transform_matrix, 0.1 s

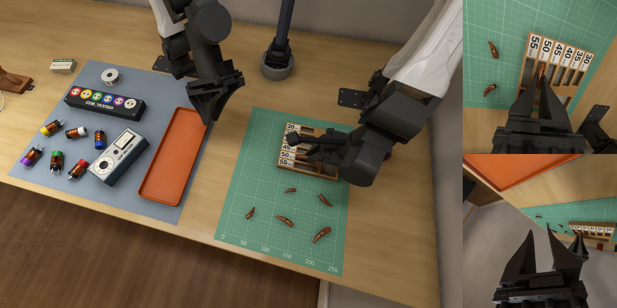R 305 -109 123, 59 38 -71, -80 39 -45, 28. L 301 138 40, -10 -23 -97, -99 -7 11, 11. Camera 586 45 588, -40 -16 -90, -27 96 -5
right matrix: -0.107 -0.799 0.591 0.305 -0.835 0.395 0.383 -0.109 -0.539 -0.453 -0.710 0.123; gripper: 0.028
left matrix: 0.098 -0.991 -0.095 0.301 -0.971 -0.074 -0.225 0.138 0.216 0.115 -0.970 0.040; gripper: 0.011

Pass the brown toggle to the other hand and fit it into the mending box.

right matrix: -0.108 -0.800 0.590 0.305 -0.835 0.395 0.382 -0.108 -0.539 -0.452 -0.711 0.123
left matrix: 0.094 -0.992 -0.090 0.301 -0.971 -0.071 -0.230 0.137 0.221 0.109 -0.969 0.035; gripper: 0.008
